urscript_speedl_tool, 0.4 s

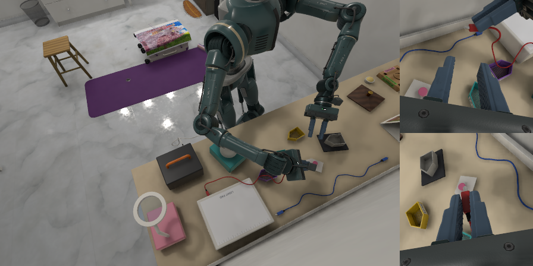R 378 778 295, 78 59 19, 5 24 -97, 11. L 433 747 414, -24 50 -83, -96 0 28, 30. Base. Camera 962, -5 86 51, 100 6 0

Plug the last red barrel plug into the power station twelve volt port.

speedl(in_tool([0.000, 0.000, 0.000, 0.00, 0.00, 0.00]), a=5) # right
rq_move(254) # right
speedl(in_tool([0.000, 0.000, 0.000, 0.00, 0.00, 0.00]), a=5) # left
rq_move(186) # left
set_base([-0.001, -0.008, -0.047])
